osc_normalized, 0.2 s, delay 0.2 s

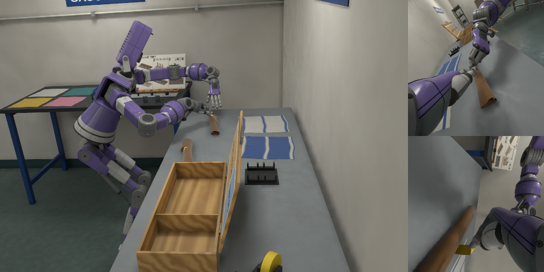R 588 -59 932, 86 11 -50, -13 99 0, 0, tips 7 53 120, 20 33 118, 6 47 63, -10 43 55. L 606 99 934, -1 -4 -100, -9 100 -4, 30, tips 55 -104 74, 27 -143 97, 5 -153 102, -18 -145 97. Base. Camera 600 -2163 1628, -3 93 -37, 100 1 -6

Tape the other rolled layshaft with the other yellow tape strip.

[-0.007, 0.000, -0.004, 0.000, 0.000, 0.000, 1.00, 0.000, 0.000, 0.000, 0.000, 0.000, 0.000, 0.000, 0.000, 0.000, 0.000, 0.000, 0.000, 0.017, -0.026, -0.039, -0.016, 0.002, -0.029, 0.39, 0.000, 0.000, 0.000, 0.000, 0.000, 0.000, 0.000, 0.000, 0.000, 0.000, 0.000, 0.000, 0.000, 0.000, 0.000]
